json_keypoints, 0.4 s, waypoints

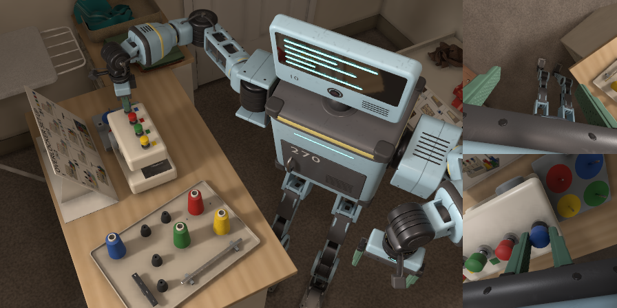R 147 -687 242, 0 0 -100, -72 -70 0, 27. L 388 254 406, 1 -1 -100, 7 -100 1, 110. Base. Camera 961 176 1430, -54 -30 -79, -50 87 1
{"right": {"points": [146.7, -686.4, 362.0, 164.2, -670.4, 242.0, 130.3, -703.2, 242.0]}, "left": {"points": [387.6, 255.8, 526.1, 392.8, 189.6, 406.9, 383.8, 319.3, 405.4]}, "base": [0.0, 0.0, 0.000]}

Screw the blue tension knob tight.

{"right": {"points": [145.9, -686.2, 362.0, 166.9, -689.0, 242.3, 127.5, -684.6, 241.8]}, "left": {"points": [387.5, 255.8, 526.2, 392.7, 189.5, 407.0, 383.8, 319.2, 405.5]}}
